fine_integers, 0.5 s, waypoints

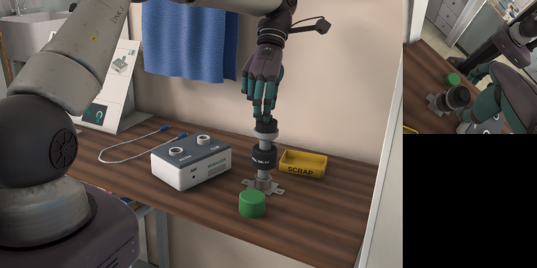R 556 -112 196, 0 0 -100, -99 -14 0, 62, tips 15 9 124, 23 87 126, 6 85 125, -10 40 66, -21 39 59. Base. Camera -189 -396 489, 78 47 -41, 51 -86 -1
55585,-11238,19593,-23729,20565,65,6207,1547,868,12432,2326,8669,12575,616,8481,12544,-965,4007,6567,-2139,3938,5933,0,0,0

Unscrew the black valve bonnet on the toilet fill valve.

55579,-11235,16900,-23736,20563,61,4680,1457,1676,12433,2323,7963,12574,613,7534,12549,-977,4000,6485,-2118,3941,5942,-13,-7,0
